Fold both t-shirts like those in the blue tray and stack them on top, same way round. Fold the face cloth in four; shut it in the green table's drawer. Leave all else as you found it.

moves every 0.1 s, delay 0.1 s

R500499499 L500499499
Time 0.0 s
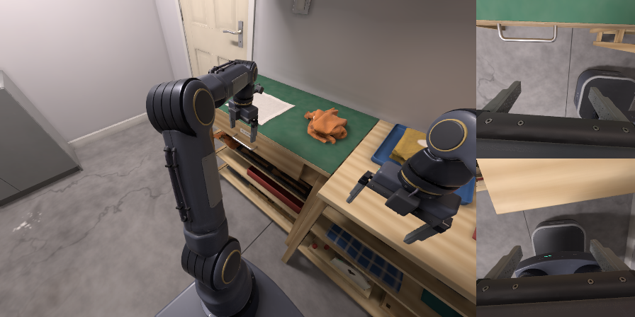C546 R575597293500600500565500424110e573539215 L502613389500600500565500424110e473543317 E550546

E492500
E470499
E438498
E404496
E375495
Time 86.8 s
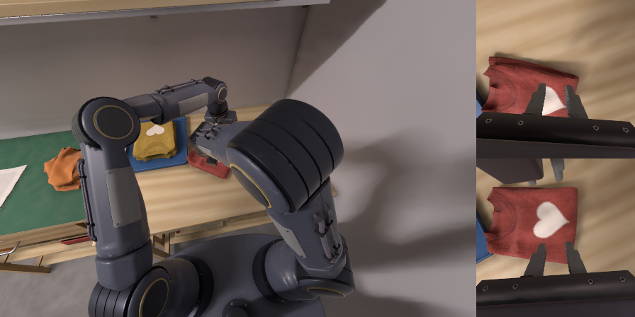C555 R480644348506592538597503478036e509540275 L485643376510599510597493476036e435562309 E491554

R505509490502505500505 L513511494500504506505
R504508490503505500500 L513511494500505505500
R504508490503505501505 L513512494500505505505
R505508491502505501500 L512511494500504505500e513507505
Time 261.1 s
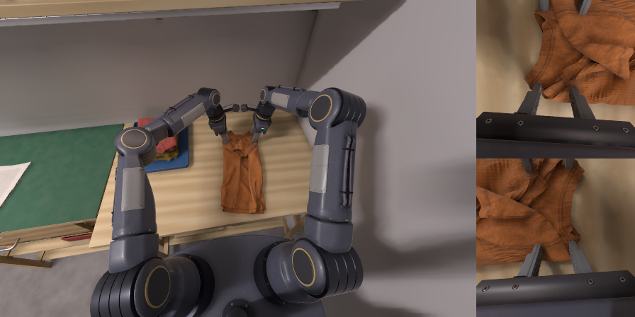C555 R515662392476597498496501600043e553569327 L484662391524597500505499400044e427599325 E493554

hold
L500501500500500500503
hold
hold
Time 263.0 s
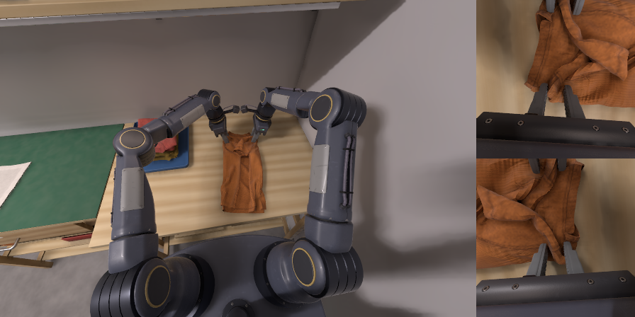C555 R515663391476597497495502600022e553569327 L485663390525597499505498400022e426599325 E493554

R500502496501500500495 L500501497500500501495
L500501496
R500503496500500500495 L500502496500500500494
L499502496
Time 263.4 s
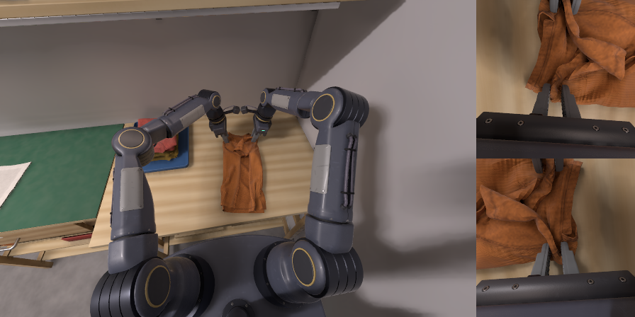C555 R515663390476597498496501600014e554568327 L485663389524597500505498400013e425599325 E493554

R500503496500500500493 L499502496500500500493
R500502495500500500493 L500502496500500500493
R500503495 L500502496
hold
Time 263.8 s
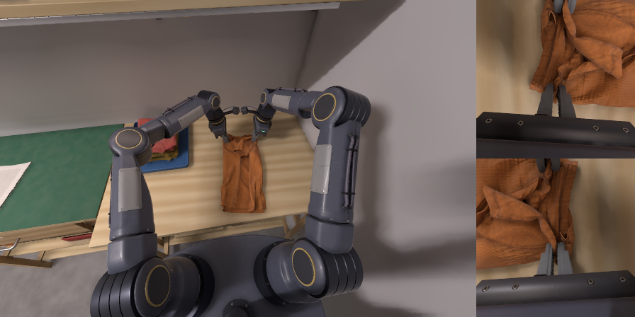C555 R515663389476597498496501600006e554568326 L485663388525597500505499400008e424598325 E493554

hold
R500503497499500500490
hold
hold
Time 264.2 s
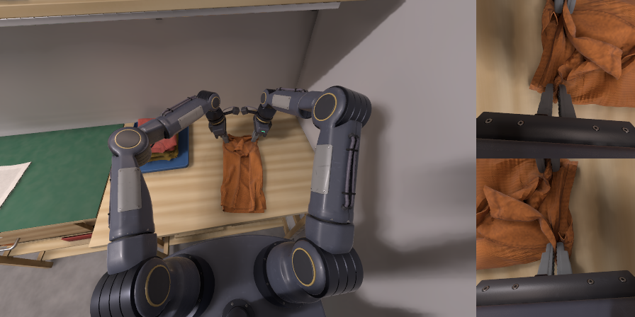C555 R515663389475597498496501600004e554568326 L485663388525597500505499400008e424598325 E493554

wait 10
R500500497 L500499497
R500497495501500500500 L500496495500500501500
R500493494 L500492494501500501500
R500489493502500500500 L500489494
R500486493 L500486493502500500500
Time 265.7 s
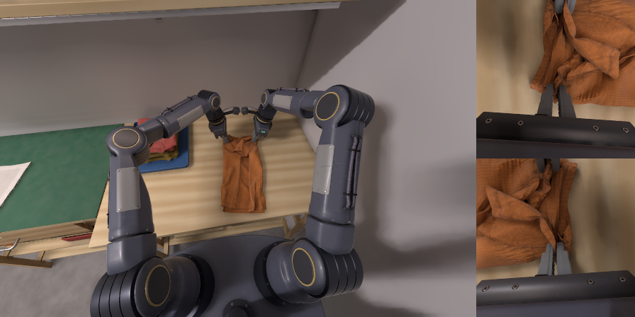C555 R515662387475597498496501600004e555566324 L485661386524597500505499400008e423596324 E493554

R500484492502499500500 L500484491502500500500
R500481489503499500500 L500481489503500500500e490489494
R500480487503500500500 L500480487503500500500e490489494
R500478485503500500500 L500478485503500500500
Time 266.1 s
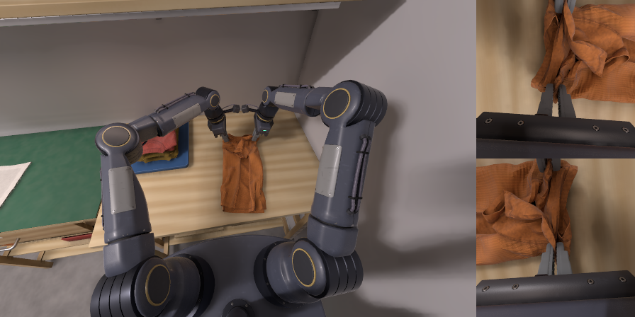C555 R515656384475597501495498600004e556560320 L485656383524597503505502400008e420592322 E493554

R501478483503500500500 L500478483503500500500
R501478481503500500500 L501478480503500500500
R501480479502500500500 L501479479503500500500
R500480479502500500500 L501480479502500500500
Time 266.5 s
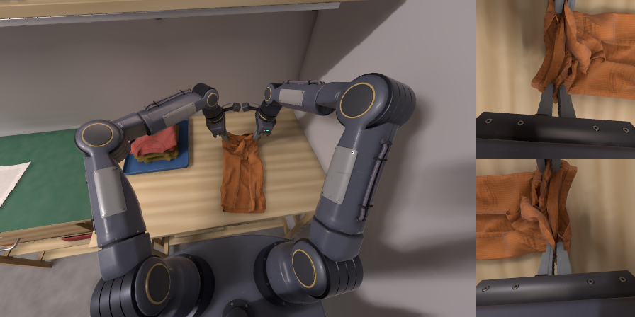C555 R516647378475597505495493600004e559552312 L485647377524597508505507400008e415585317 E493554

R500480478503500500500 L501481478502500500500
R501481478503500500500 L501482478503500500500
R501483478503500500500 L501483478503500500500
R501489486 L500489486e494494493
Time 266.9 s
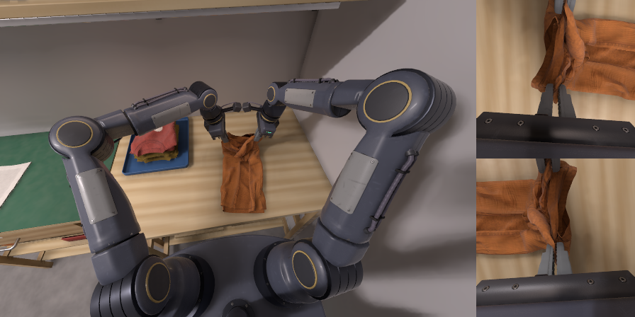C555 R516639369475596509495489599004e561545302 L486639368524596512505511401008e411577312 E493554

R500496494
hold
hold
L500499498
